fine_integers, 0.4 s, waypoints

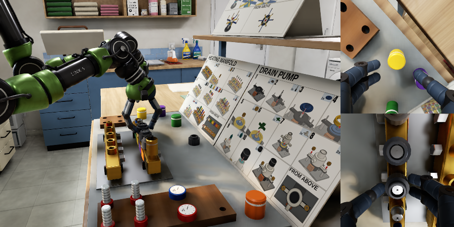R 510 40 91, -1 -1 -100, -100 -8 1, 36, tips 0 -28 145, 12 25 147, -12 26 146. L 553 359 108, 0 0 -100, 76 65 0, 54, tips 0 36 145, 12 -35 146, -12 -35 146. Base. Camera 404 -755 377, 23 93 -30, 97 -25 -2
50955,4013,9149,23000,-21219,-65,3621,0,-2781,14460,1152,2541,14670,-1151,2559,14618,55325,35866,10780,13184,28499,18,5354,0,3571,14529,1151,-3532,14626,-1152,-3455,14641,0,0,0

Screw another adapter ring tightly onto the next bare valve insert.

51068,4003,9205,21061,-23328,-20,1672,0,-2108,14473,1152,1952,14560,-1151,1993,14576,55314,35838,10766,13374,28400,24,5273,0,3522,14504,1151,-3542,14619,-1151,-3463,14646,24,7,7
